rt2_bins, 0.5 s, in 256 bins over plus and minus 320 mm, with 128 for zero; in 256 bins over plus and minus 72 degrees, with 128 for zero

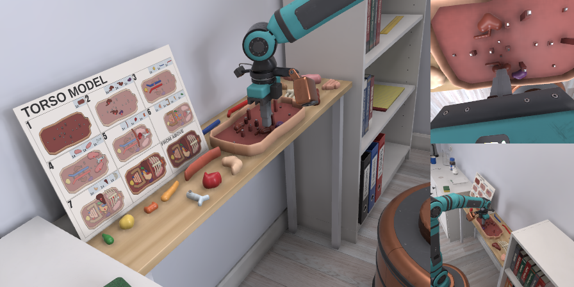R 609 20 796, 1 -1 -100, -28 -96 0, 0. Camera 411 1032 1292, 29 -83 -47, -96 -26 -13

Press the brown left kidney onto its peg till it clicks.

0 128 128 121 128 128 128 254
